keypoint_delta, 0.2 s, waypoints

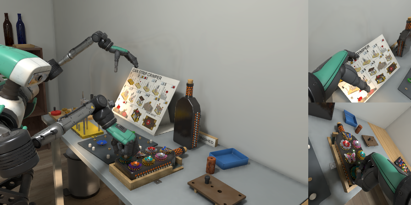R -81 488 877, 1 100 0, 98 -1 -21, 3, tips 17 33 107, 18 58 108, 7 43 68, -10 41 61, -21 40 55. L -139 259 1438, 28 93 -23, -92 19 -34, 96, tips 15 12 123, 21 -106 124, 4 -106 125, -13 -107 122, -28 -104 102. Base. Camera 555, 1 30 95, 100 -4 0

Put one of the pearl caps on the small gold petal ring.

R500500500496500501504500499t500497500i500503500m500500500r500499500l500499500 B500500500
